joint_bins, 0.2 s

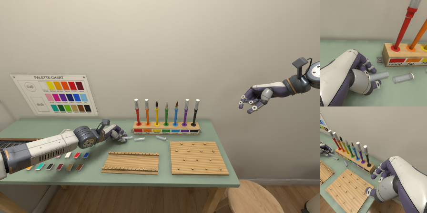R joints 72 60 -46 76 109 -82 11, 585 -333 262, -25 57 -79, 95 31 -8, 13, tips 15 27 125, 15 67 126, 6 43 74, -10 40 66, -21 39 59. L joints 71 53 -93 88 62 -19 76, 660 198 15, 13 -66 -74, -98 -19 0, 9, tips 15 -31 124, 15 -65 125, 6 -44 74, -10 -40 66, -21 -39 60. Torso joints 626. Base. Camera 139 1 558, 84 1 -55, 1 -100 0

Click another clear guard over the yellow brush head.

128 128 128 128 128 128 128 34 128 128 128 128 128 128 128 128 128 128 128 128 128 128 128 132 128 122 128 126 130 132 10 128 126 128 128 131 128 128 128 128 128 128 128 128 128 128 128 128 128 128
